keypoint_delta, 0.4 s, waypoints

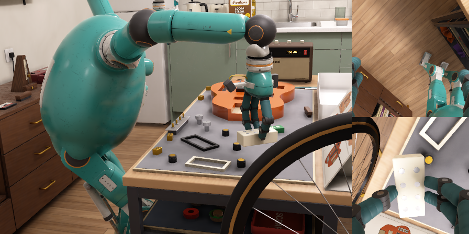R 179 348 1012, -1 100 4, -27 -4 96, 32, tips 0 -24 144, 12 24 146, -12 24 146. L -85 269 2168, 0 100 0, 51 0 -86, 126, tips 0 75 145, 12 -74 147, -12 -74 147. Base. Camera 1324, -1 29 96, 100 4 0

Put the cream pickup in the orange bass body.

R499499499497500516505500488t500530487i500475491m500476491 L500500501500499499501499499 B527560423
